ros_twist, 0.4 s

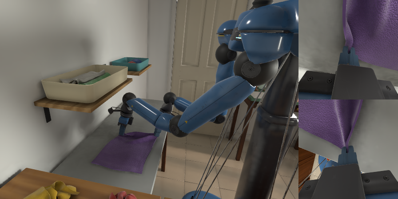R 416 -77 35, 27 25 -93, 49 -87 -9, 4. L 617 -39 36, 24 -3 -97, -6 100 -4, 4. Base. Camera 277 789 577, 20 -92 -35, -98 -22 2

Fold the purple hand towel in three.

right_twist: {linear: {x: -0.008, y: -0.028, z: 0.025}, angular: {x: -0.10, y: -0.11, z: 0.24}}
right_gripper: {position: 0.000}
left_twist: {linear: {x: -0.031, y: 0.058, z: 0.020}, angular: {x: -0.19, y: -0.09, z: 0.48}}
left_gripper: {position: 0.000}
cmd_vel: {linear: {x: 0.000, y: 0.000}, angular: {z: 0.000}}
